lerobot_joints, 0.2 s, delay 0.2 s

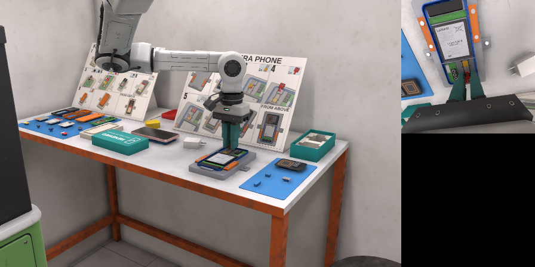R joints -64 59 110 115 -54 -87 -56, 644 -32 41, 0 0 -100, 3 100 0, 15. Torso joints 485. Base. Camera -297 -547 432, 79 52 -32, 55 -84 -1
{"j1.pos": -63.8, "j2.pos": 58.8, "j3.pos": 110.0, "j4.pos": 115.1, "j5.pos": -53.6, "j6.pos": -87.4, "j7.pos": -55.9, "grip.pos": 16, "t1.pos": 484.7, "forward.pos": 0.0, "left.pos": 0.0, "turn_left.pos": 0.0}

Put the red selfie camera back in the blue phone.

{"j1.pos": -64.0, "j2.pos": 58.3, "j3.pos": 110.6, "j4.pos": 114.3, "j5.pos": -52.9, "j6.pos": -86.8, "j7.pos": -55.9, "grip.pos": 0, "t1.pos": 484.7, "forward.pos": 0.0, "left.pos": 0.0, "turn_left.pos": 0.0}
